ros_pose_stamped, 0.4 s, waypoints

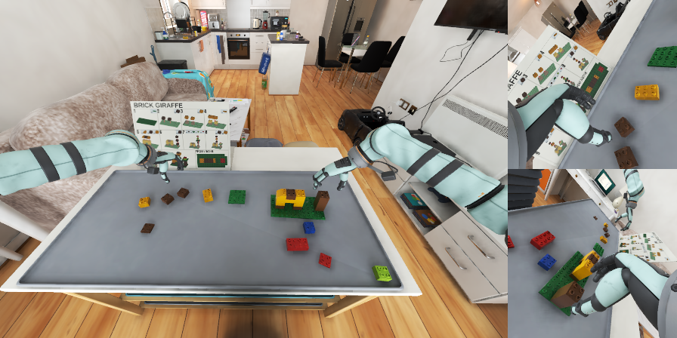R 554 -239 131, 0 1 -100, 10 100 1, 56, tips 13 1 105, 16 78 106, 3 61 101. L 623 282 124, 0 0 -100, -93 37 0, 55, tips 12 -5 104, 18 -73 106, 3 -74 105. Base. Head 0 31. Camera 189 0 552, 73 0 -68, 0 -100 0
right_pose: {position: {x: 0.5541, y: -0.2393, z: 0.1310}, orientation: {x: 0.048, y: 0.999, z: 0.005, w: 0.000}}
right_gripper: {position: 0.0558}
right_thumb: {thumb_x: 0.0127, thumb_y: 0.0013, thumb_z: 0.1048}
right_index: {index_x: 0.0164, index_y: 0.0780, index_z: 0.1058}
right_middle: {middle_x: 0.0034, middle_y: 0.0615, middle_z: 0.1012}
left_pose: {position: {x: 0.6226, y: 0.2820, z: 0.1237}, orientation: {x: -0.563, y: 0.826, z: -0.001, w: 0.000}}
left_gripper: {position: 0.0553}
left_thumb: {thumb_x: 0.0124, thumb_y: -0.0054, thumb_z: 0.1043}
left_index: {index_x: 0.0176, index_y: -0.0732, index_z: 0.1055}
left_middle: {middle_x: 0.0029, middle_y: -0.0735, middle_z: 0.1049}
base: {forward: 0.0000, left: 0.0000, turn_left: 0.000}
head: {pan: -0.002, tilt: 0.549}

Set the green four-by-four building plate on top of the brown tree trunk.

right_pose: {position: {x: 0.5540, y: -0.2393, z: 0.1304}, orientation: {x: 0.048, y: 0.999, z: 0.005, w: 0.000}}
right_gripper: {position: 0.0607}
right_thumb: {thumb_x: 0.0127, thumb_y: -0.0106, thumb_z: 0.1028}
right_index: {index_x: 0.0130, index_y: 0.0882, index_z: 0.1043}
right_middle: {middle_x: 0.0054, middle_y: 0.0365, middle_z: 0.0662}
left_pose: {position: {x: 0.6228, y: 0.2828, z: 0.1233}, orientation: {x: -0.567, y: 0.824, z: -0.001, w: 0.001}}
left_thumb: {thumb_x: 0.0124, thumb_y: -0.0055, thumb_z: 0.1043}
left_index: {index_x: 0.0168, index_y: -0.0734, index_z: 0.1054}
left_middle: {middle_x: 0.0029, middle_y: -0.0737, middle_z: 0.1049}
base: {forward: 0.0000, left: 0.0001, turn_left: 0.001}
